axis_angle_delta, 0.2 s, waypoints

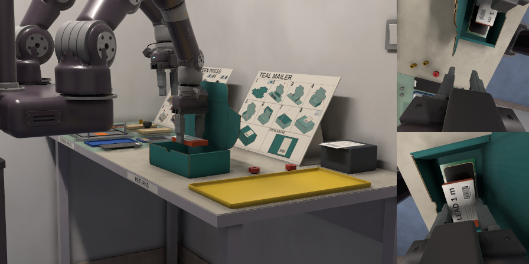R 458 5 90, 0 0 -100, 100 -2 0, 54. L 497 186 209, 0 -11 -99, -100 -5 1, 34. Base. Camera -414 -1302 352, 56 81 -15, 82 -57 1

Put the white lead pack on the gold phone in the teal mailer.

right position: 0.2 0.6 -0.2; rotation: 0.84 -0.55 -0.03 0.5; gripper: 5.1
left position: 0.0 0.0 0.0
base: 0.0 0.0 0.0
